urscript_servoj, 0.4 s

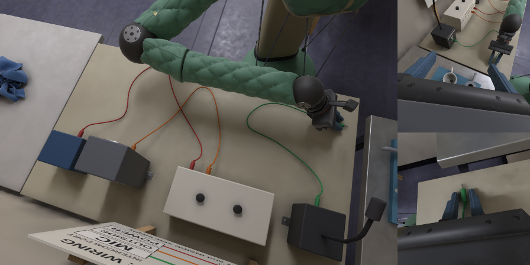R joints 71 60 -82 130 -101 42 -2, 623 -95 837, 24 70 -68, 95 -32 0, 23. L joints 58 24 -27 104 91 -90 143, 779 39 1097, 6 -82 -56, -98 6 -20, 110. Torso joints 540. Camera 849 -513 1529, -32 -4 -95, 7 99 -7
servoj([1.2443, 1.0518, -1.4399, 2.2732, -1.7670, 0.7269, -0.0436]) # right
rq_move(202) # right
servoj([1.0135, 0.4215, -0.4636, 1.8193, 1.5824, -1.5622, 2.5000]) # left
rq_move(0) # left
set_torso([0.540])

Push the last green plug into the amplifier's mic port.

servoj([1.2551, 1.0618, -1.4261, 2.2856, -1.7747, 0.7391, -0.0042]) # right
rq_move(255) # right
